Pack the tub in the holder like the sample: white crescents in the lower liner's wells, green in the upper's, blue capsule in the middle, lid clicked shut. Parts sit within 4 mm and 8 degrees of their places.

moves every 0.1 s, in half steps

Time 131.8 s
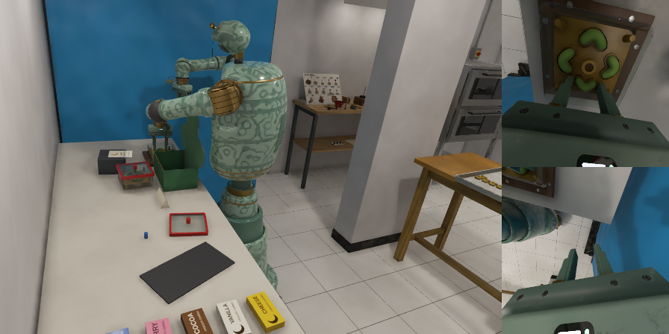C524 R418627720500600500422500563031e481565756 L402669664501600500407500464045e417599595

hold
hold
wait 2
L500468500
L500434497500498500500
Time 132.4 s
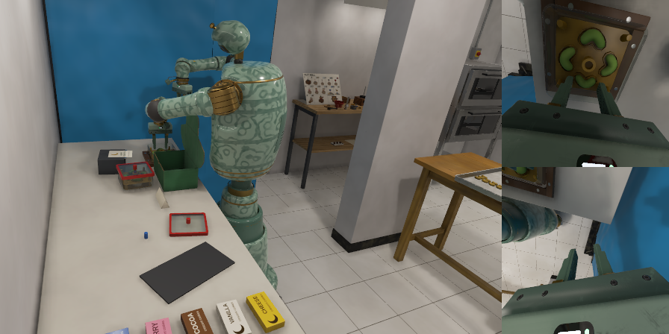C524 R418627720500600500422500563031e481565756 L402665664501600500407500463046e416598595

L497414486500490500500
L492412470500480500479
L485436441500472500500
L480464414500468500500
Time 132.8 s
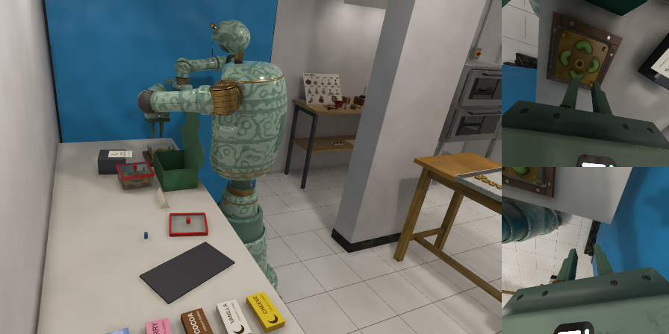C524 R418627720500600499422500563031e481565756 L400649655500600500414500449025e410588586

L480488400500468500500
L482500394500468500500
L487506393499468499500
L491508391499468499500
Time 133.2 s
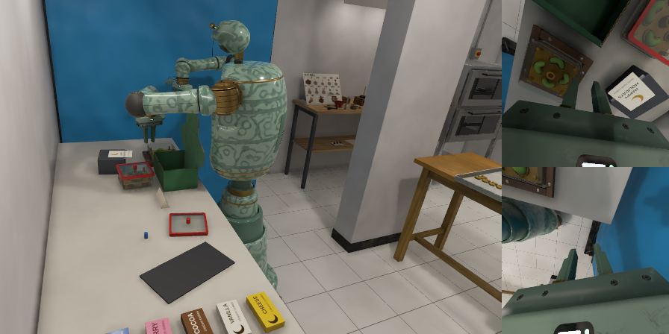C524 R418627720500600499422500563031e481565756 L396649632500600500428500430025e405585564

L495508393499468499500
L495508393499468499500
L499508391500468500500e522502399
L506508392500468500500e529504400
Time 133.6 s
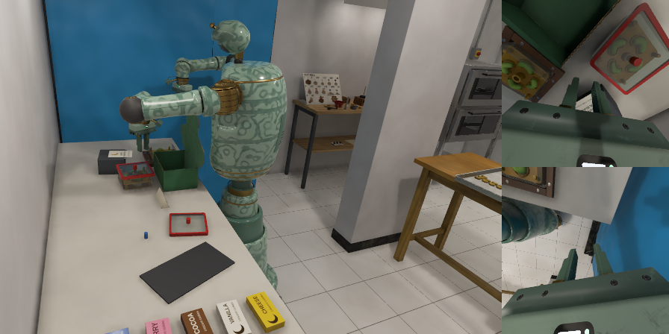C524 R418627720500600499422500563031e481565756 L396651609500600501447500415025e408584541

L509508392499468499500
L511508394499470499500
L513508394499470499500
L521508395499468499500
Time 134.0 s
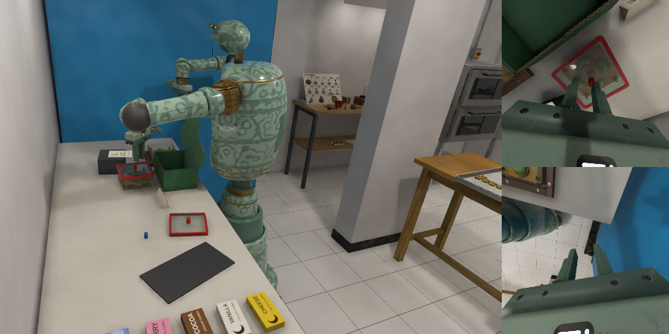C524 R418627720500600499422500563031e481565756 L398652586500600501468501405025e417584520

L523508395500468500500
L525508396499470501500
L526506398497470500500
L529506398499468499500
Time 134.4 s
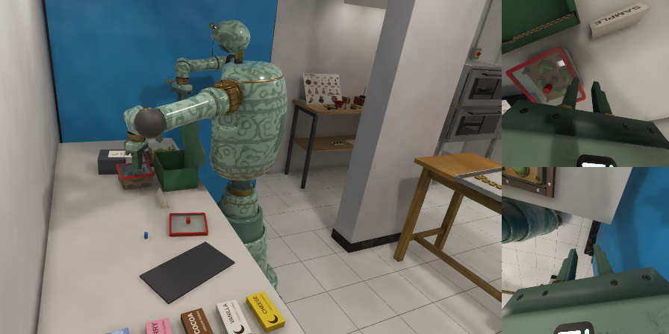C524 R418627720500600499422500563031e481565756 L404654564500600500492500400025e432582502

L533508399500468500500
L535508400500470500500
L535506397499470499500
L535506400499470499500
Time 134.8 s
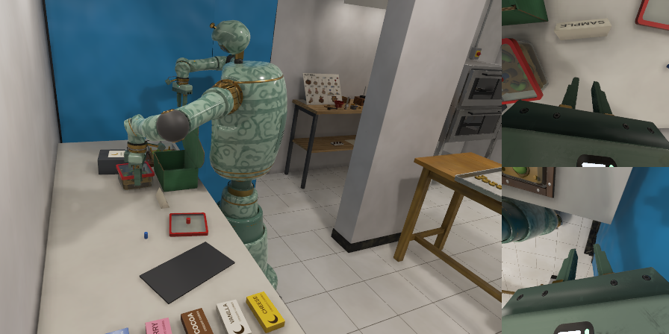C524 R418627720500600500422500563031e481565756 L410655545500600501513501401025e452578490

L536506402499468499500
L538508400497468500500
L536512402499470501500
L535522406500470500500
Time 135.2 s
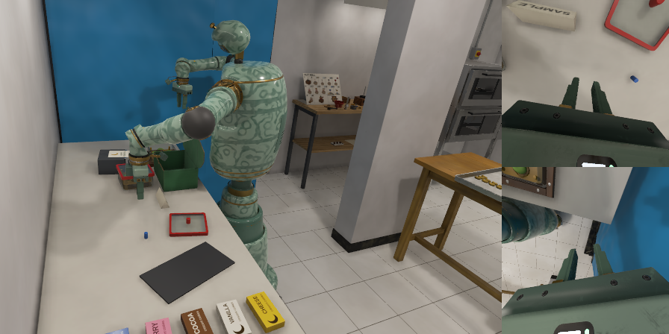C524 R418627720500600500422500563031e481565756 L418658521499600501538501408025e471572484

L525544427500472500500
L516558454500476500500
L508540477499486499500
hold
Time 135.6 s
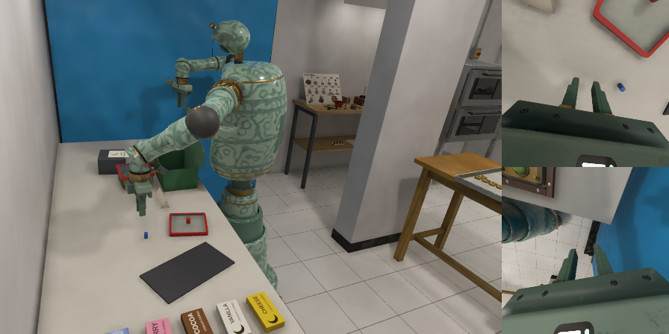C524 R418627720500600500422500563031e481565756 L421667512500600500551500414025e474571484

L501500501499498501500
hold
L500500500500500500500
hold
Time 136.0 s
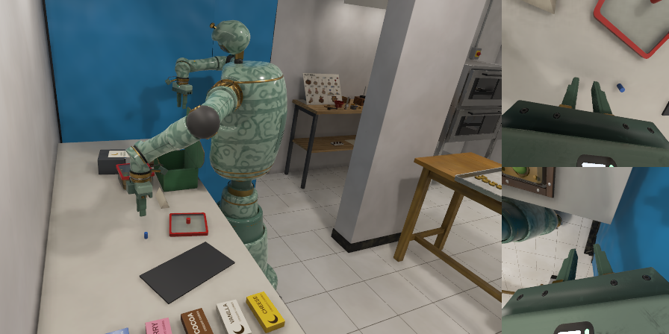C524 R418627720500600500422500563031e481565756 L422667512500600500552500415025e474571484

L500498500
hold
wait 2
L500500503
hold
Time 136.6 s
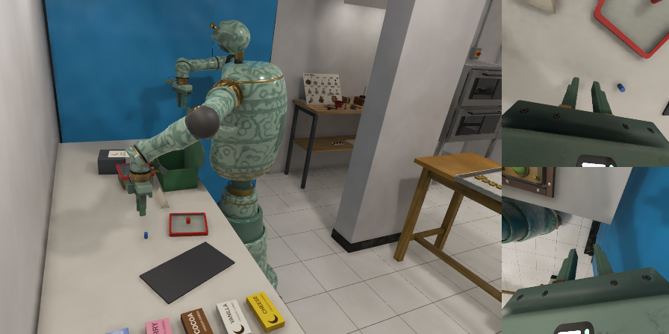C524 R418627720500600500422500563031e481565755 L421667512500600500552500415025e474571484

hold
hold
L514498474e525498497
L527498446
L534498430
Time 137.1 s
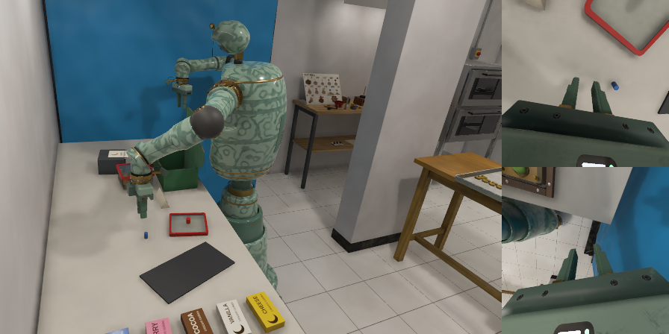C524 R418627720500600500422500563031e481565756 L424667507500600500552500414025e478570483

L537500424
L533500437
L523498453
L514498474
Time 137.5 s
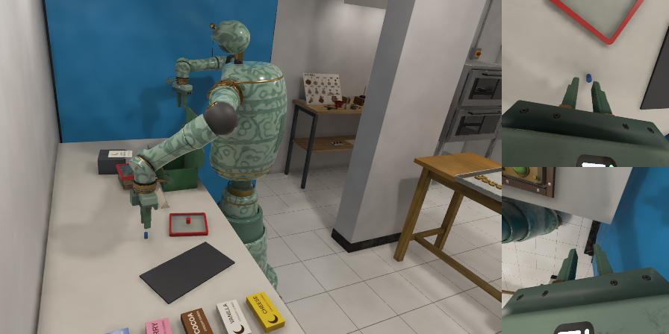C524 R418627720500600500422500563031e481565756 L430667493499600500552501414025e486567483

hold
hold
hold
L497516500
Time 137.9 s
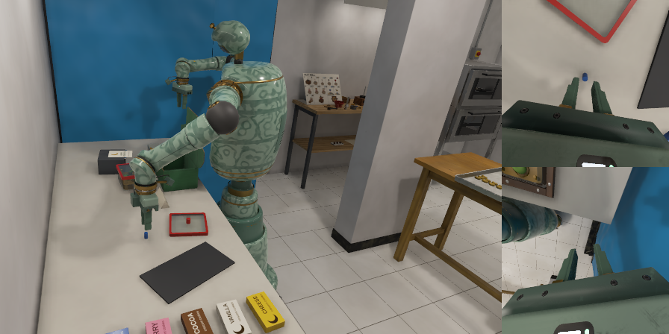C524 R418627720500600500422500563031e481565756 L431667492499600500552500415025e487567483

L496530499
L497530500
L500524500500500500496
L501516501
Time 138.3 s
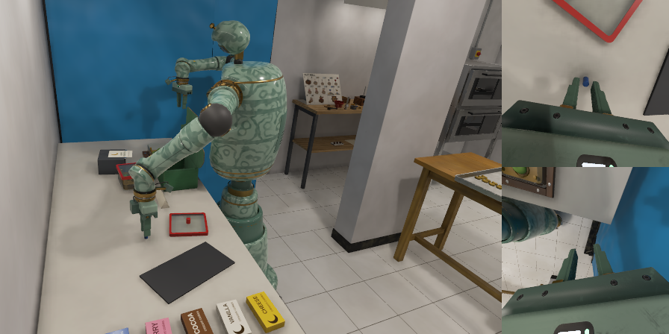C524 R418627720500600500422500563031e481565756 L430674492500600500552500415021e482569483

L500508500500500500496
L501504499500500500496
L501502499500500500496
L500500500500500500496
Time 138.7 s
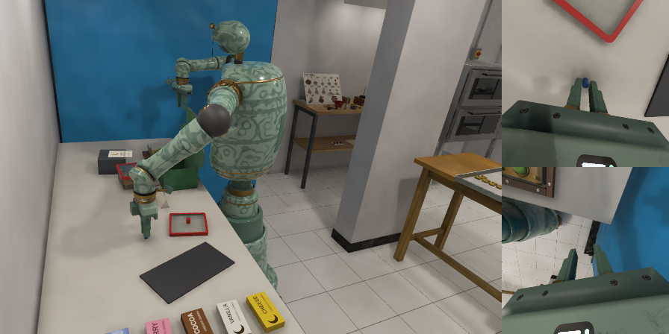C524 R418627720500600500422500563031e481565756 L430675492500600500552500415013e482569483

L501498501500500500496
L501498501500500500497
L500498500500500500497
L500494500
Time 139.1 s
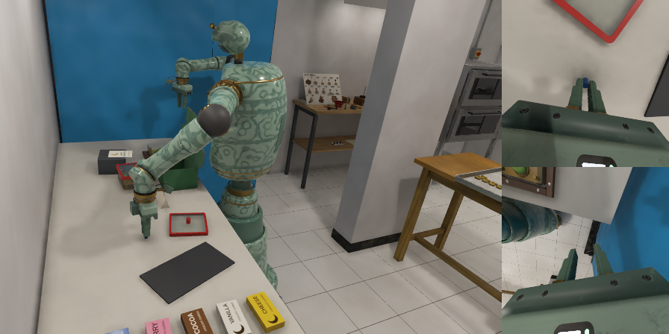C524 R418627720500600500422500563031e481565756 L430675492500600500552500415011e482569483

L499466504e521496501
L496436510500500500497e540490502
L489416526e537486502
L481412543
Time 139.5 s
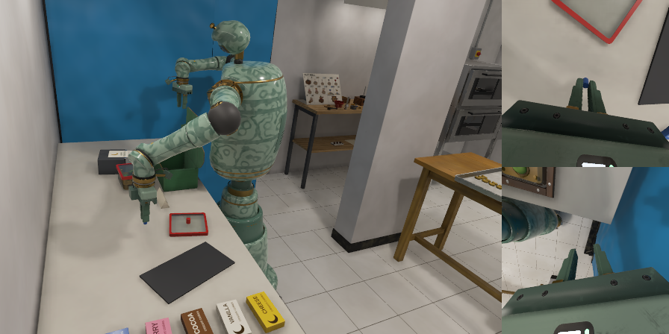C524 R418626720500600500422500563031e481565756 L429660496499600500552500414011e488567484

L470430566
L462454586
L457476597
L457488600
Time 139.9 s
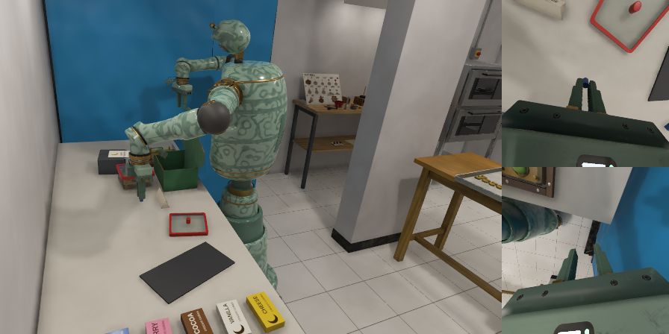C524 R418627720500600500422500563031e481565755 L422652512500600500552500414011e481567483

L458492601
L460494603501500501500
L461494604
L462494605
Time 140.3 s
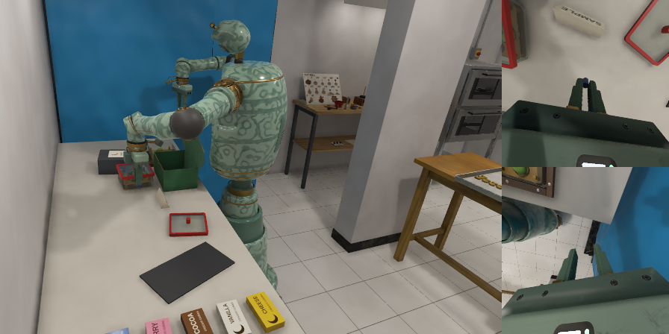C524 R418627720500600500422500563031e481565755 L412650537500600500552500414011e462574486

L465492605
L468492605e403524543
L471492605501498501500e405520553
L471492605
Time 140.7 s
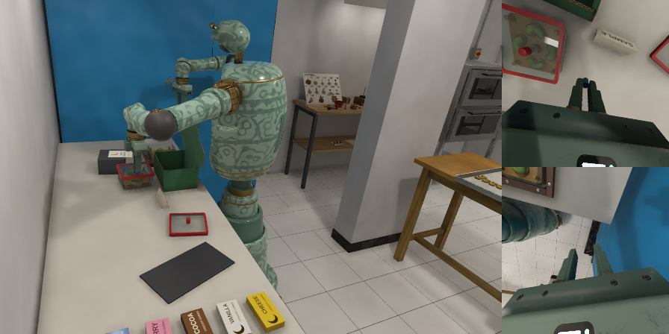C524 R418627720500600500422500563031e481565755 L405648560500600500552500415011e441580495

L475494607
L478494609
L482494608
L487492609
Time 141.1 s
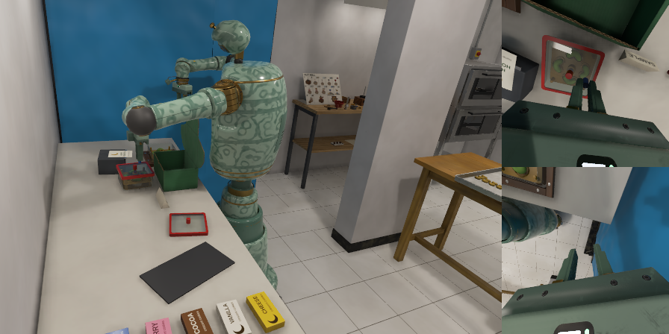C524 R418627720500600500422500563031e481565755 L401648580500600499552499415011e423584512

L489492609
L491492608
L496492608503500500500
L501494609
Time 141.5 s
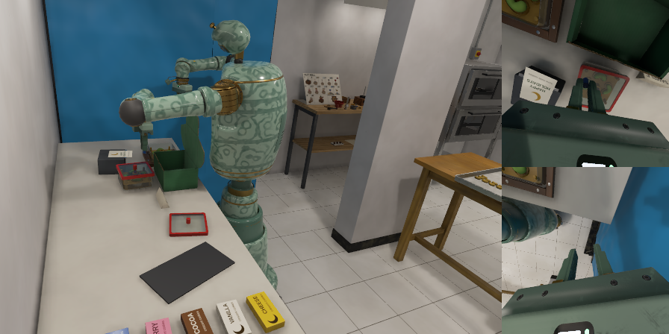C524 R418627720500600500422500563031e481565755 L399646604500600499552499415011e410584533

L504494609
L506492606
L509492609
L512494609e493504602
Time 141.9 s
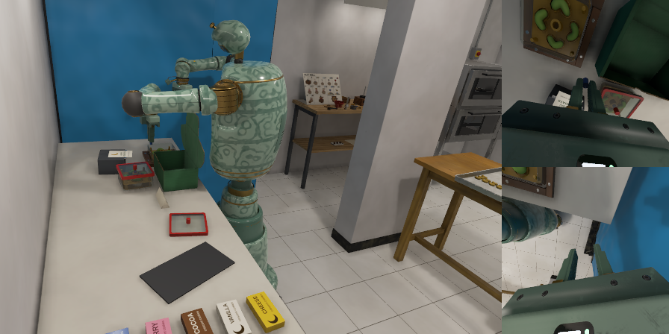C524 R418627720500600500422500563031e481565755 L401645631500600499552499415011e405583556

L518502606e502510602
L520514600e510516596
L520534592
L517552575
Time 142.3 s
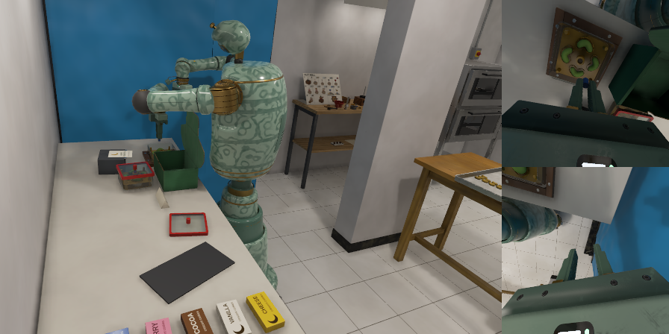C524 R418627720500600500422500563031e481565755 L405650652500600499552499415011e407586578

L514560546
L506556520
L501534504
hold
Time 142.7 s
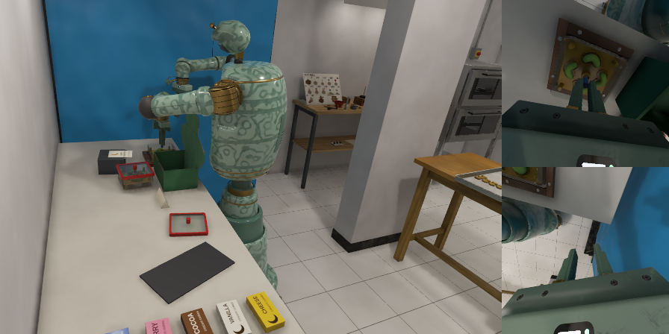C524 R418627720500600500422500563031e481565755 L406659656500600500552500415011e411593585

hold
hold
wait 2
L500500497
hold
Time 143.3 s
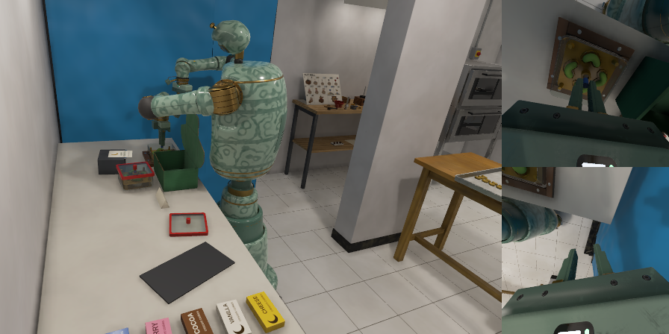C524 R418627720500600500422500563031e481565756 L406659656499600500552500415011e411593585

hold
hold
L501504499
L500508497
L500510497
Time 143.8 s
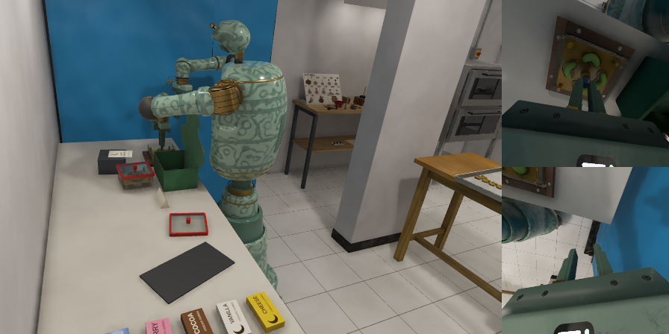C524 R418627720500600500422500563031e481565756 L406660656500600500552500415011e411594584

L501512499
L501512499
L501510499
L500510500
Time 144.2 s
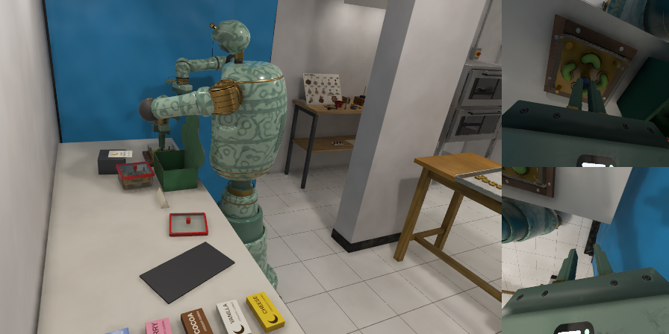C524 R418627720500600500422500563031e481565756 L406662656500600500552500415011e411595584

L500510500
L500506500
hold
hold
L501502499
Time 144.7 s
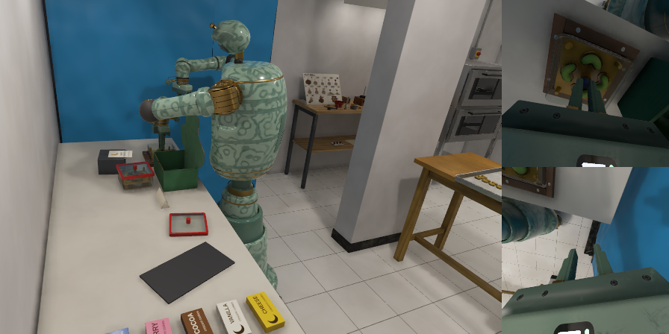C524 R418627720500600500422500563031e481565755 L406664656499600500552500415011e412596585

L501506499
hold
L501500501500498500510
hold
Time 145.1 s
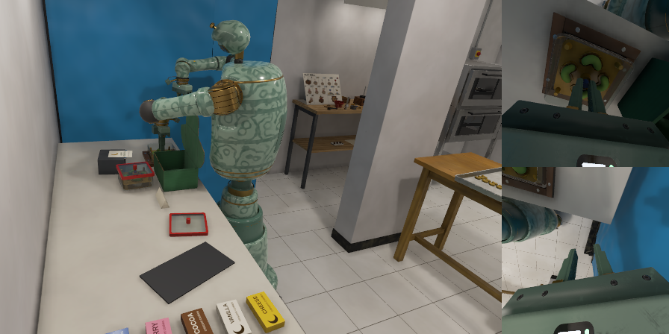C524 R418627720500600500422500563031e481565755 L406665655499600500552500415011e412597585

L501500499500500500500
hold
hold
L500498500
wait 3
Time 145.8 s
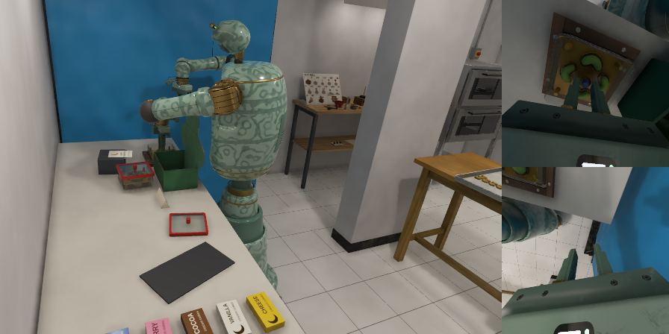C524 R418627720500600500422500563031e481565756 L406665656500600500553500415021e412597585

L498468487
L492440470
L485438441
L480448417500500500507
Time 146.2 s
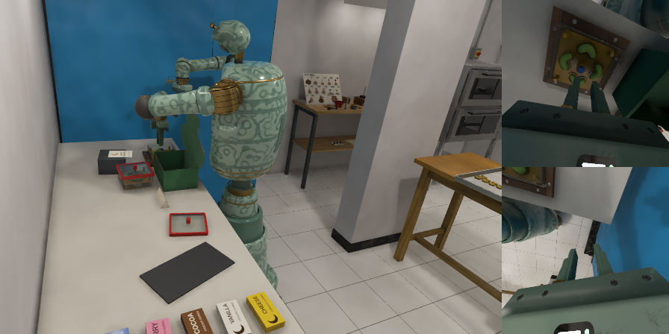C524 R418627720500600499422500563031e481565756 L404656649499600500553501415021e408590577

L478462401
L481474393
L485484391e501494395
L487490390
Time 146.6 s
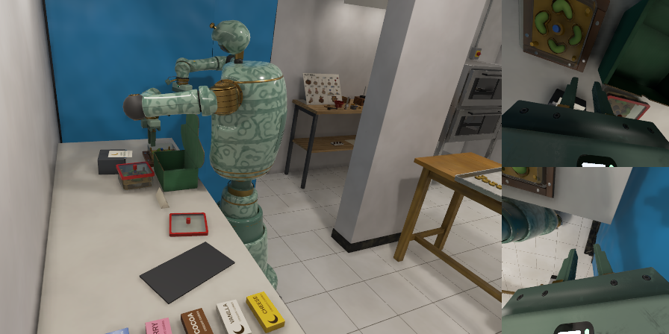C524 R418627720500600499422500563031e481565756 L400649627499600501553501415028e406586555

L489496387
L492498390
L495502387
L498504387
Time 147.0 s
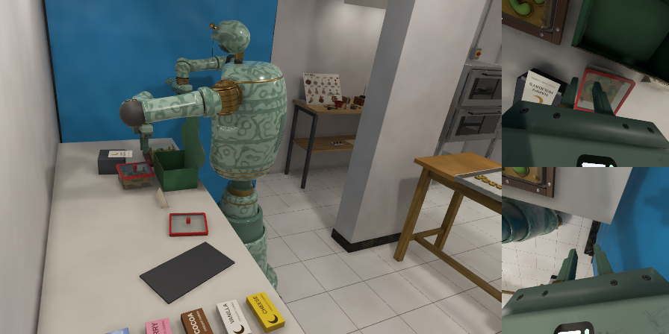C524 R418627720500600499422500563031e481565756 L398649603500600501553501415028e411585532

L502504388
L506506390
L509508389500500497500
L512510389
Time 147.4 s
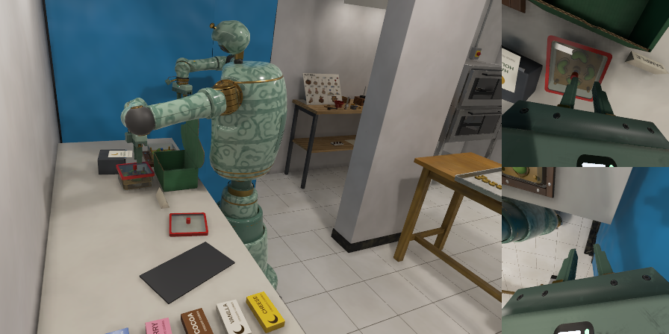C524 R418627720500600499422500563031e481565756 L399650579500600502553501415028e423584511

L516512391500500497500
L519512391501500496500
L523512392500500494500
L528514393
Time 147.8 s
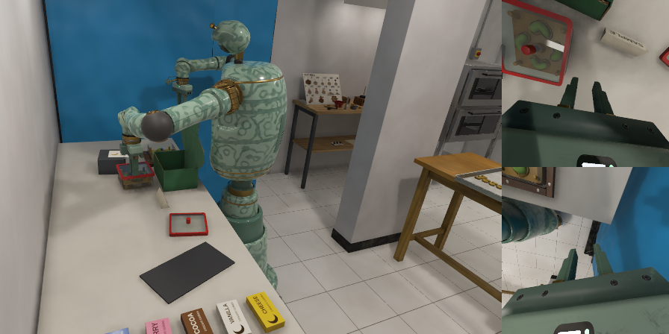C524 R418627720500600500422500563031e481565756 L403653556503600503553501415028e441582496

L533514396500500497500
L538514400501500496500
L546516403501500496500
L553518404501500496500
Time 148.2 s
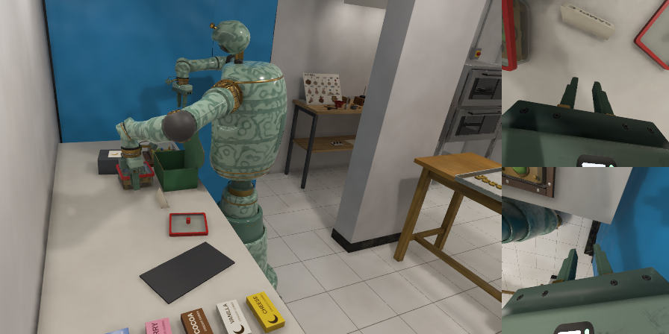C524 R418627720500600500422500563031e481565756 L410656536505600504553501415028e459576487

L562518413
L569518419500500497500
L581520431501500496500
L589520445501500496500
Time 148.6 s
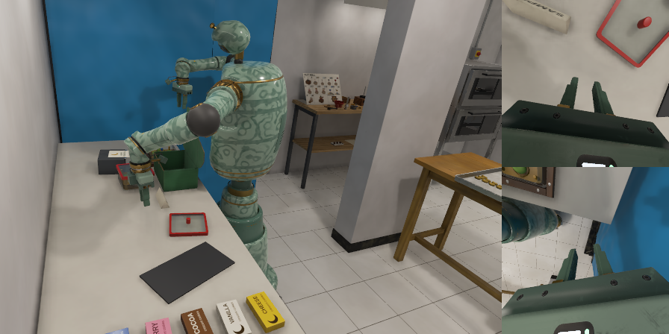C524 R418627720500600500422500563031e481565756 L426661516508600505553501415028e476569483

L598520461501500496500e569468500
L604520481501500496500e565474504
L603518499e557474507
L599516512501502496500e548474508
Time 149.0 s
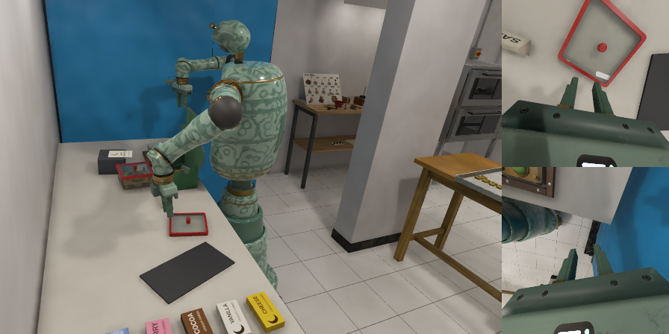C524 R418627720500600500422500563031e481565756 L445665511510599506553500415028e490562484

L581512520e531484508
L558510520
L531504511
L510500504
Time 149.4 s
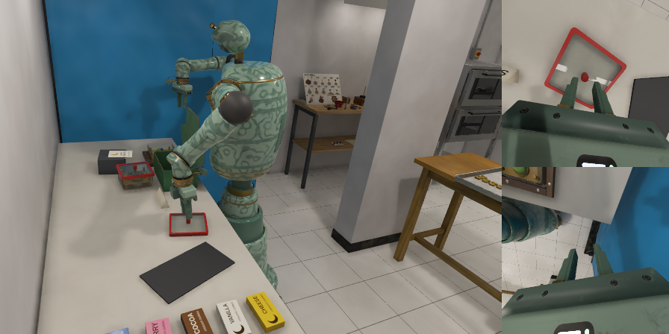C524 R418627720500600500422500563031e481565755 L461667515511599507552500415028e496559485

hold
L500500500
L500502500
L501508504501500499500
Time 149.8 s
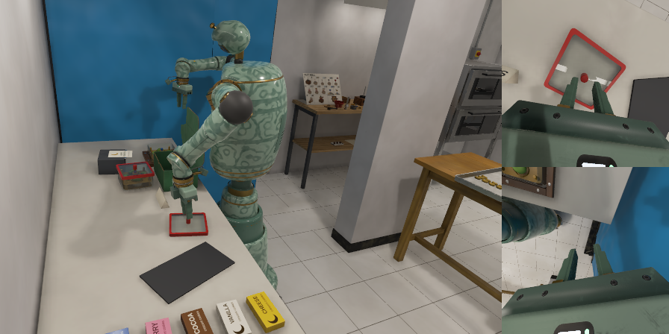C524 R418627720500600500422500563031e481565755 L461668515511599507552500415028e495559485

L503518506503500500500
L501528504
L500534503500500500496
L500524500
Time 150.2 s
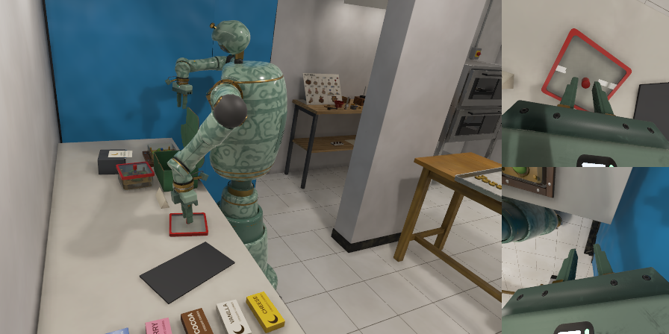C524 R418627720500600500422500563031e481565756 L461673516512599508552501415026e491562484

L500512500500500500496
L500504500500500500496
L500500500500500500496
L500498500500500500496
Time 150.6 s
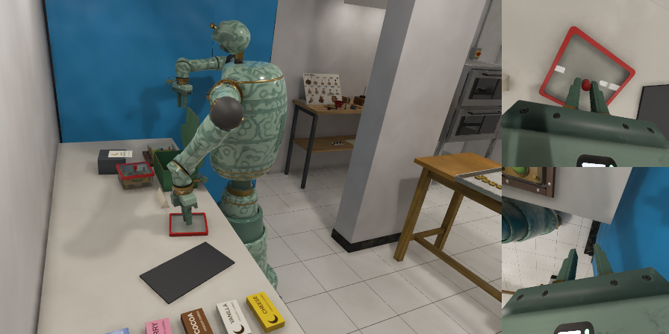C524 R418627720500600500422500563031e481565756 L461675516512599508552501415018e490563484

L501498499500500500496
L501498499500500500496
hold
L500494500500500500496
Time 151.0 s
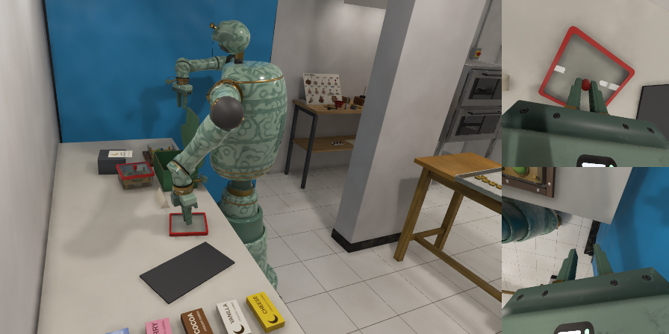C524 R418627720500600500422500563031e481565756 L461675516512599508552501415015e490563484

L500466500e531484505
L494436500500498500505
L467426496
L433434491500498500500
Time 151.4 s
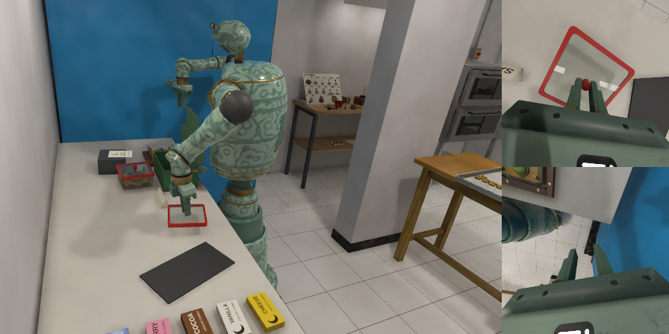C524 R419627720500600500422500563031e481565755 L458664516511599508553501415015e496558486

L407456493500496500500
L394474498e442532488
L391484512501496501500e433544489
L393486525501496501500
